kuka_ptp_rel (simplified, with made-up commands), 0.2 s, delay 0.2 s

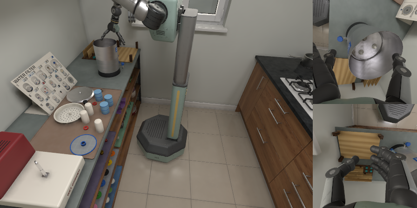R joints 141 66 -136 116 -84 17 27, 439 -407 1220, 0 -1 -100, -28 96 -1, 25, tips 0 -23 145, 23 21 147, 0 21 146, -23 20 146. L joints 115 -4 -115 102 -69 6 35, 491 -40 1150, 26 12 -96, 89 35 28, 126, tips 0 76 145, 23 -103 129, 0 -74 146, -23 -103 129. Torso joints 924. Base. Camera -186 1258 1723, 16 -74 -66, -97 -24 3

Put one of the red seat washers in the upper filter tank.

R: PTP_REL {A1 0.14, A2 0.13, A3 0.03, A4 0.21, A5 -0.11, A6 -0.02, A7 0.10}
L: PTP_REL {A1 0.06, A2 0.04, A3 0.07, A4 0.21, A5 -0.04, A6 -0.05, A7 0.16}
SET_base({forward 3.2, left -13.7, turn_left 2.71})
